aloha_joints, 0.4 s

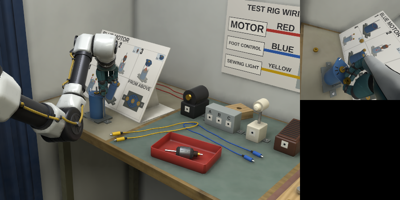R joints 47 17 84 22 -93 -10, 624 -327 979, 0 0 -100, 98 17 0, 14, tips 15 31 125, 25 61 126, 6 60 126, -10 40 66, -21 39 59. Torso joints 329. Base. Camera -664 -590 1477, 92 7 -38, 8 -100 2
[0.826, 0.291, 1.472, 0.388, -1.615, -0.170, 0.14, 0.015, 0.031, 0.125, 0.025, 0.061, 0.126, 0.006, 0.060, 0.126, -0.010, 0.040, 0.066, -0.021, 0.039, 0.059, 0.329, 0.000, 0.000, 0.000]

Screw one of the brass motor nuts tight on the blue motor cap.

[0.828, 0.112, 1.432, -0.187, -1.621, 0.380, 0.00, 0.016, 0.047, 0.121, 0.023, 0.053, 0.123, 0.006, 0.055, 0.123, -0.010, 0.040, 0.063, -0.021, 0.039, 0.056, 0.329, 0.000, 0.000, 0.000]
